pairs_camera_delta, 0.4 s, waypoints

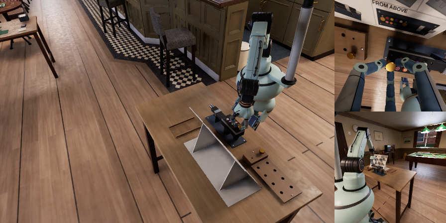R 389 76 1161, 7 74 67, -14 -66 74, 22, tips 0 -19 147, 18 10 146, -15 10 145. Base. Camera 1003, -8 -74 -67

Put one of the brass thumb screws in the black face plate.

position x=+0 y=+1 z=+1 rotation rx=+0.1 ry=+0.1 rz=-0.1 grip=+8 thumb thumb_x=+0 thumb_y=-4 thumb_z=+0 index index_x=+3 index_y=+2 index_z=+0 middle middle_x=-4 middle_y=+2 middle_z=+0
